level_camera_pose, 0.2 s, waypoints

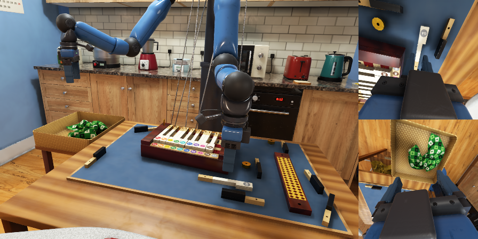R -465 174 1001, 0 100 0, -15 0 99, 94. L 149 328 557, 0 100 0, -27 0 -96, 22. Base. Camera 401, 1 33 94, 100 -3 0
R384543500500600500485500599094 L537582389500600500473500404022 B500500500

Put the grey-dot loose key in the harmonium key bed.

R384543500500600500484500599094 L537586389500600500475500403022
